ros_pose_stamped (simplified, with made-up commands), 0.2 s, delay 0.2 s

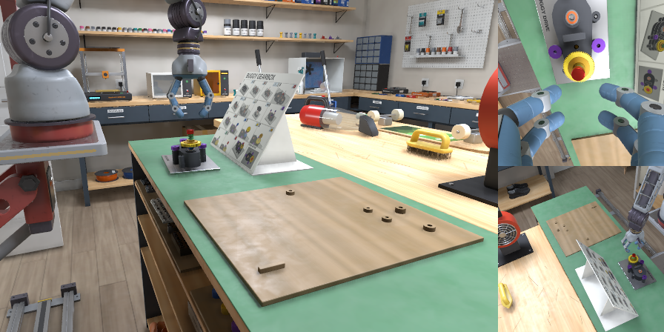R 549 70 165, -2 -9 -100, 98 -20 -1, 43, tips 18 -29 146, 18 29 147, -18 29 146, -18 -29 146. Base. Camera 287 -894 289, 40 88 -27, 91 -41 0
pose: {position: {x: 0.5487, y: 0.0704, z: 0.1649}, orientation: {x: 0.773, y: 0.633, z: -0.037, w: 0.026}}
gripper: {position: 0.0425}
thumb: {thumb_x: 0.0180, thumb_y: -0.0294, thumb_z: 0.1462}
index: {index_x: 0.0184, index_y: 0.0291, index_z: 0.1466}
middle: {middle_x: -0.0184, middle_y: 0.0288, middle_z: 0.1465}
ring: {ring_x: -0.0184, ring_y: -0.0286, ring_z: 0.1464}
base: {forward: 0.0000, left: 0.0000, turn_left: 0.000}

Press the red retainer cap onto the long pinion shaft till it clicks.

pose: {position: {x: 0.5680, y: -0.0166, z: 0.2081}, orientation: {x: 0.773, y: 0.633, z: -0.039, w: 0.026}}
gripper: {position: 0.0426}
thumb: {thumb_x: 0.0188, thumb_y: -0.0299, thumb_z: 0.1461}
index: {index_x: 0.0184, index_y: 0.0290, index_z: 0.1465}
middle: {middle_x: -0.0184, middle_y: 0.0281, middle_z: 0.1460}
ring: {ring_x: -0.0184, ring_y: -0.0287, ring_z: 0.1463}
base: {forward: 0.0000, left: -0.0001, turn_left: 0.000}
